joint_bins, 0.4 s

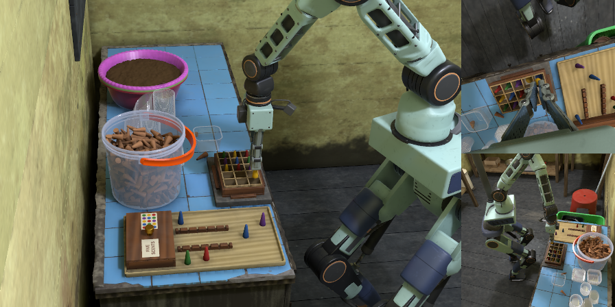R joints 5 39 -40 121 44 36 -55, 348 -251 110, 0 1 -100, 37 93 1, 6. Torso joints 264. Base. Camera 1174 1014 1109, -43 -72 -54, -87 49 3

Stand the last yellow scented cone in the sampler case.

143 133 129 122 130 130 115 7 128 128 128 128
